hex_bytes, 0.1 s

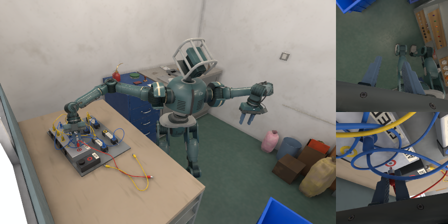R -455 727 770, 24 83 -51, 90 0 43, 12. L 504 560 861, -3 100 1, -100 -3 -5, 40. Base. Camera 817, 4 52 85, 100 -8 0

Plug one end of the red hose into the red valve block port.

820801825800800800FFE800800800800800800A30800800800
